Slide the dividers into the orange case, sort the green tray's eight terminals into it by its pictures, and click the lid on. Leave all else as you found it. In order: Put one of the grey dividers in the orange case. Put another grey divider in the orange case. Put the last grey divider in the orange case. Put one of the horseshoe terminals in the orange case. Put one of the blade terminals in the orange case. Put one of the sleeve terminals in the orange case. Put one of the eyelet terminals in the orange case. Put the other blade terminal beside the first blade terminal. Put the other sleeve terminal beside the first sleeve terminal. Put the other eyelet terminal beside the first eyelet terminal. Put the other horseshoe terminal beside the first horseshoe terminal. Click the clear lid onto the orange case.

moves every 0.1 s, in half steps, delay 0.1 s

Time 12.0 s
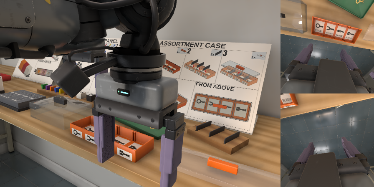C516 R499546313500600500583500445094e457494240 L468536375500600500583500445094e381498354

hold
R500494500 L500494500
R500480500e502482499 L500480500e500482500
R500464500e500464500 L500464500e500464500
R500456500e498456501 L500456500e500456500
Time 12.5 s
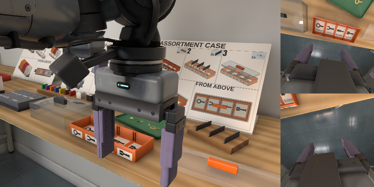C516 R499542313500600500583500445094e458492240 L467533375500600500583500445094e381496354

R500460500e498458501 L500460500e500458500
R500468500e495462505 L500468500e500462498
R500482502e495478503 L500484500e500478498
Re498494501
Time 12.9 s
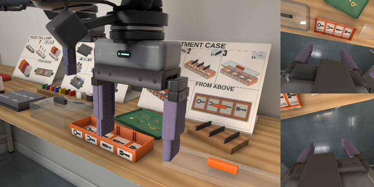C516 R499534313500600500583500445094e458483240 L468525375500600500583500445094e381487354

hold
hold
hold
hold
B505504504
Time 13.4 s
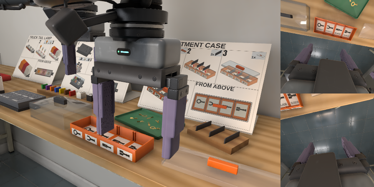C516 R499534313500600500583500445094e457482240 L467525375500600500583500445094e381486354

B516512512
B529521522
B538529529
R501500504 B543532532
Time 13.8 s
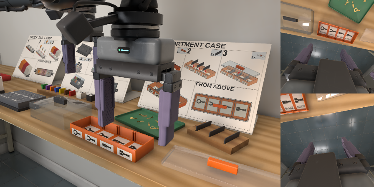C516 R498534324500600500585500448094e459482250 L465525385500600500585500448094e379486362

B542532532
B537528528
B528521521
B515511511
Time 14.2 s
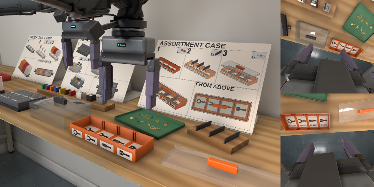C516 R494534357500600500590500456094e462482278 L454525414500600500590500456094e371486382

hold
hold
hold
hold
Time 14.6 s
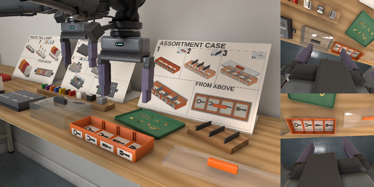C516 R493534362500600500591500458094e462482284 L452525419500600500591500458094e370486386

hold
hold
R514504501500502500497 L489500510500496500500
R532510505500506500488 L474500523500492500500
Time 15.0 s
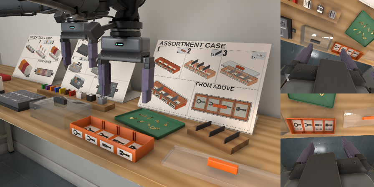C516 R493534362500600500591500458094e462482284 L452525419500600500591500458094e370486386

R555520511500512500500 L454500540500486500500
R579528514500516500478 L436500555500480500500
R592532518500518500500 L424498562500476500500
R598532519500520498489 L417500563500474500500
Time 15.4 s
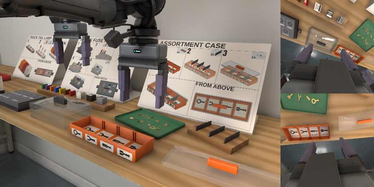C516 R505539364500600500587500450073e459486294 L443525427500600500595500467094e364488386

R599534517500520498500 L416500558500474500500
R601534517498520500490 L422500552500476502500
R603532518499520498500 L442500536501482502500
R605532516500520498490 L466500523502490500500
